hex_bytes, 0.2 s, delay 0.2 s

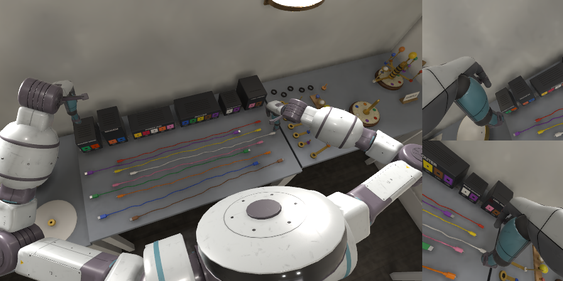R 385 1098 706, 12 99 -4, -27 8 96, 44, tips 22 11 153, 23 95 142, 9 55 93. L -437 813 542, -1 100 -2, 34 -2 -94, 44, tips 22 -11 153, 23 -95 142, 8 -54 93. Base. Camera 1269, 6 88 47, 100 -7 0

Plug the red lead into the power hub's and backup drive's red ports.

80A89A8AA800800800D0A80D8417DD80C7B280280080080084C83D9E77ED7E37EFD158077BF7DD804854800800800800800800800
